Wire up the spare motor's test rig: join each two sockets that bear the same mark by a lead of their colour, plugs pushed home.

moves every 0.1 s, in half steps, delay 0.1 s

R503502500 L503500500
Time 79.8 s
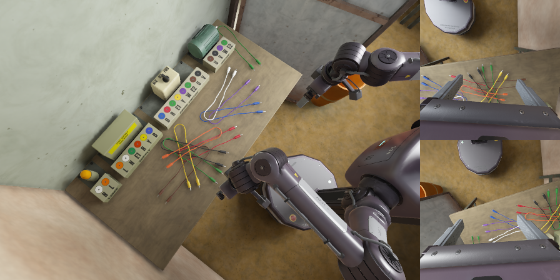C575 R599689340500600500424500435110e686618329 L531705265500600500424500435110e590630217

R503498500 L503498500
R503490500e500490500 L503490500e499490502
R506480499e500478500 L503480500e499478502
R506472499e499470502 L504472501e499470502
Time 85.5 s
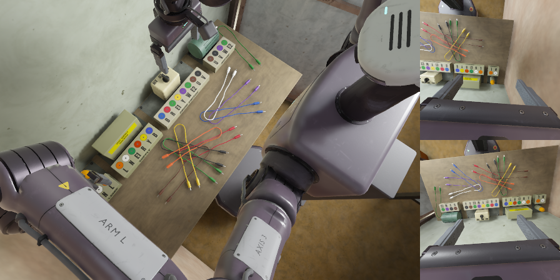C575 R487630337500600500441500419110e575558346 L437645248501600500441500420110e506571215

B507504503
hold
hold
hold
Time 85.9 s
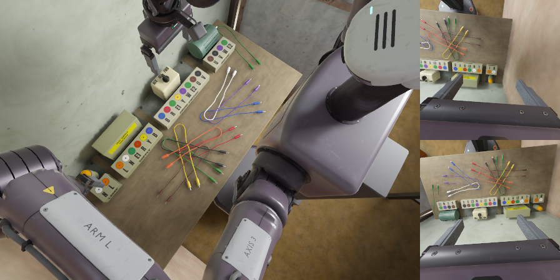C575 R485629337500600500441500419110e573558346 L436645248500600500441500419110e505571215

hold
hold
hold
hold
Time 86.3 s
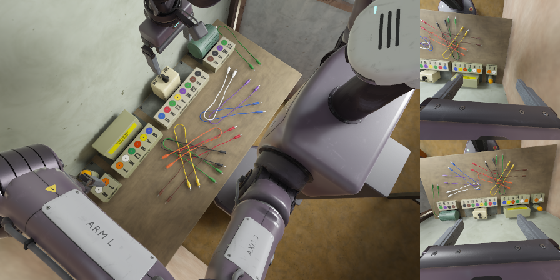C575 R485630337500600500441500419110e572559346 L436645248501600500441500419110e504571215

hold
R512514501495496504500
R511528498490492507500
R507538490479486514500
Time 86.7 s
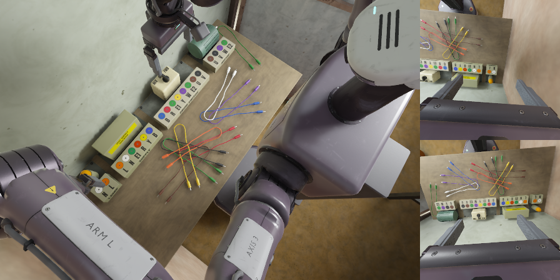C575 R486633337498600496444496418110e574558350 L436645248500600500441500419110e504571215

R503542480467482520500
R502540471458482526500
R501538463453484532500
R499536459450486532500
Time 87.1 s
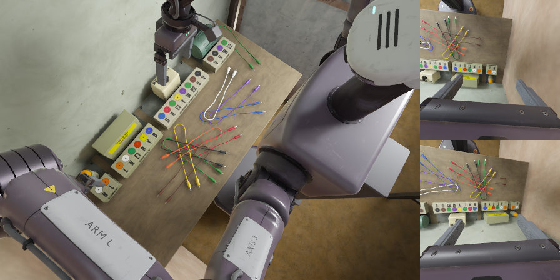C575 R485641330481592466459461417110e578563374 L436645248500600500441500419110e504571215

R496538462450490530500
R494554478452496516500
R494566498458504498488
R495566524477512475500
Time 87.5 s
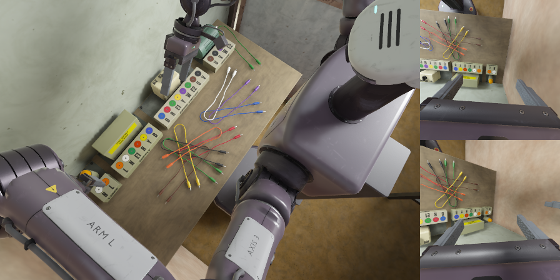C575 R484653325473572436467430436110e575578394 L436645248500600500441500419110e504571215

R497558543500518454470
R502548550516520447500
R507542550524520448460
R512540554529520452466
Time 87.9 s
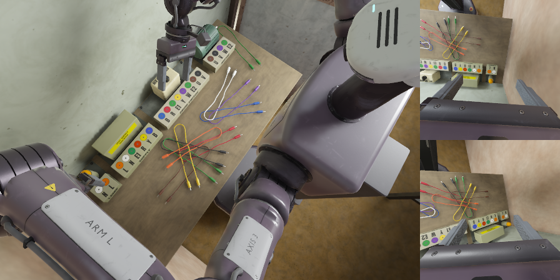C575 R483664336493583444436454439082e566580389 L436645248500600500441500419110e504571215

R516540555532520454460
R525544559537518458472
R538550559541512466477
R561558552543502480500
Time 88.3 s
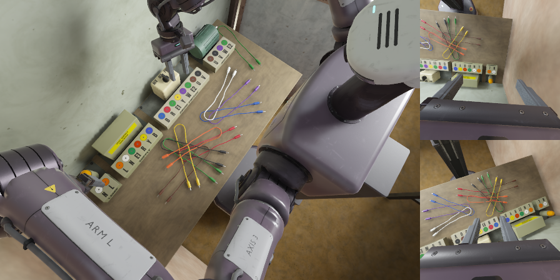C575 R488674349515594469419494442030e557577375 L436645248500600500441500419110e504571215

R584562542542490494500
R595560530534476508500
R598556517525466517500
R595554507520462520500
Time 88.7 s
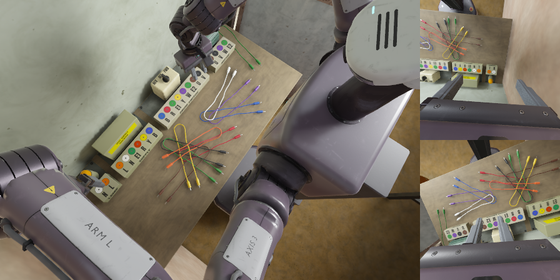C575 R507687356514599497429508430030e561569367 L436645248500600500441500419110e504571215

R591550499517460523500
R584546496514462521500e526482495
R574542496512468517500e513496510
R557534498509480512500e501502508
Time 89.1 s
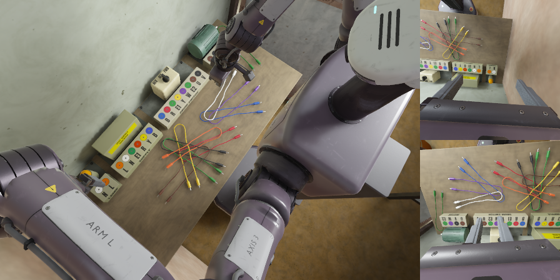C575 R525697355497599510450507414030e567565366 L436645248500600500441500419110e504571215

R538526499505488506500e497504500
R520516500e497502498
Re498500499
hold
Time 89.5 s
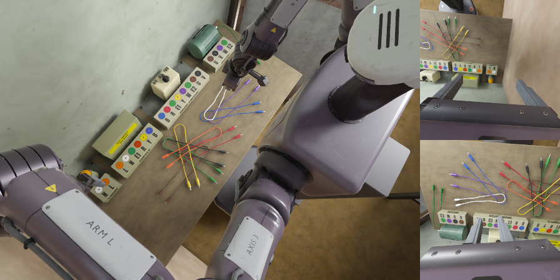C575 R530700355494599512454508411030e566566366 L436645248500600500441500419110e504571215

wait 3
R504502501
R507504500
hold
hold
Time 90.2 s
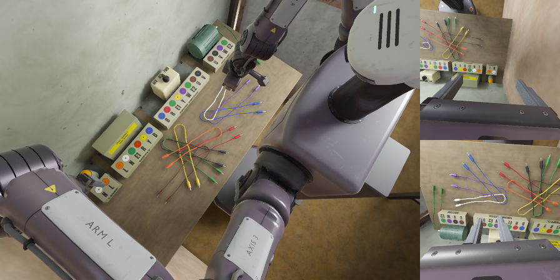C575 R530701355494599512454508411030e566566366 L436645248500600500441500419110e504571215

hold
B500496500
B500486500
B500472500
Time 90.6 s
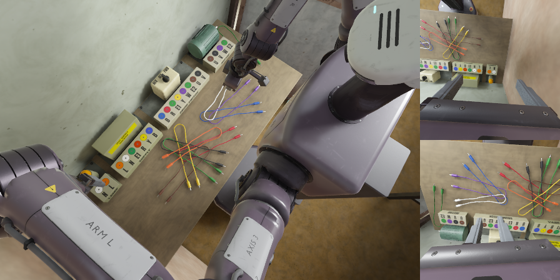C575 R531701356494599512454508411030e568566368 L437646249501600500441501419110e506571217

B500458500
R510502510 B501449500
B501445500
B501446500
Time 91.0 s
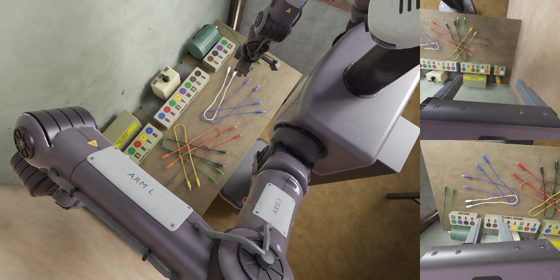C575 R545701375494599512454507412030e580566385 L451645268500600500441500419110e518571234

B500451500
B500461500
B500475500
B500489500
